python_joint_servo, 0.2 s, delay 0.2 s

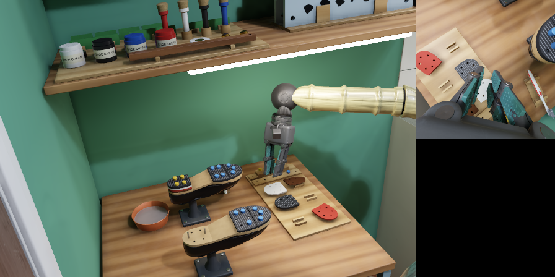R joints 110 27 82 86 -52 -84 -70, 751 37 118, -23 29 -93, 79 62 0, 18. Torso joints 401. Base. Camera -200 464 792, 86 -20 -46, -28 -96 -10
arm.servo_j([1.915, 0.464, 1.425, 1.505, -0.904, -1.471, -1.225])
arm.gripper.move(0.018)
torso.move(0.401)
base.move(0.000, 0.000, 0.000)

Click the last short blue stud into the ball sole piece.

arm.servo_j([1.855, 0.490, 1.405, 1.365, -0.947, -1.522, -1.383])
